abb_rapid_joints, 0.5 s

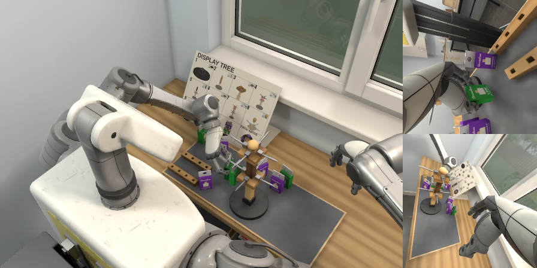R joints 51 77 -47 129 80 -56 13, 569 -243 353, 0 0 -100, 64 77 0, 82, tips 11 2 134, 26 99 135, 7 100 135, -11 43 71. L joints 61 46 -100 63 -28 66 0, 579 152 92, 21 -60 -77, 95 32 1, 40, tips 14 -22 134, 25 -78 136, 7 -78 135, -11 -44 66. Torso joints 862. Base. Camera -141 -380 1192, 51 47 -72, 63 -77 -5
T_ROB_R: MoveAbsJ [50.7,77.5,-47.4,128.6,80.1,-55.7,13.5], vmax, fine, tool0;
T_ROB_R: g_MoveTo 81.5;
T_ROB_R: Set_thumb [10.6,1.8,133.7];
T_ROB_R: Set_index [25.9,99.5,135.5];
T_ROB_R: Set_middle [6.6,99.6,135.3];
T_ROB_R: Set_ring [-10.7,43.2,71.2];
T_ROB_L: MoveAbsJ [60.9,46.4,-99.5,63.2,-27.6,66.1,-0.4], vmax, fine, tool0;
T_ROB_L: g_MoveTo 40.0;
T_ROB_L: Set_thumb [13.8,-21.8,134.3];
T_ROB_L: Set_index [25.3,-78.1,135.5];
T_ROB_L: Set_middle [6.9,-77.9,135.4];
T_ROB_L: Set_ring [-10.6,-43.6,65.9];
Set_torso [861.6];
Set_base [0.0,0.0,0.0];

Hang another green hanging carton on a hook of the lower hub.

T_ROB_R: MoveAbsJ [50.6,77.4,-47.5,128.5,79.9,-55.6,13.4], vmax, fine, tool0;
T_ROB_R: Set_thumb [10.8,1.2,133.8];
T_ROB_R: Set_index [25.9,99.4,135.4];
T_ROB_R: Set_middle [6.5,99.7,135.3];
T_ROB_L: MoveAbsJ [57.4,60.0,-98.9,95.6,-32.2,40.4,13.1], vmax, fine, tool0;
T_ROB_L: g_MoveTo 25.2;
T_ROB_L: Set_thumb [14.8,-36.5,131.9];
T_ROB_L: Set_index [24.5,-70.9,134.4];
T_ROB_L: Set_middle [6.6,-70.7,133.6];
T_ROB_L: Set_ring [-10.6,-44.9,61.1];
Set_torso [862.6];
Set_base [0.1,0.0,0.0];
